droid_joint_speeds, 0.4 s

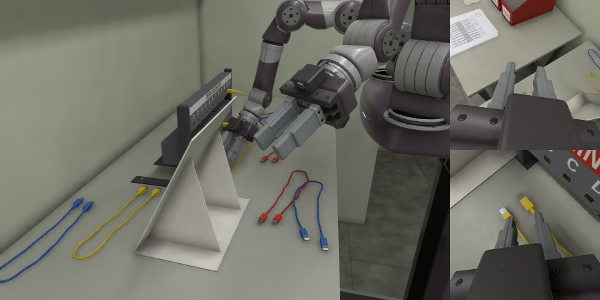R joints -3 65 11 93 -66 -39 15, 535 -36 63, 37 59 -72, 85 -53 -1, 27. L joints 55 -1 20 134 -9 -31 4, 320 526 364, 55 64 -53, 76 -65 -1, 29. Torso joints 789. Base. Camera 263 987 563, 24 -88 -41, -97 -26 -1

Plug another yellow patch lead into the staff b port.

[-0.03, 0.14, -0.07, -0.17, -0.09, 0.04, 0.14, 0.80, 0.00, 0.00, 0.00, 0.00, 0.00, 0.00, 0.00, 0.69, 0.000, 0.000, 0.000, 0.000]
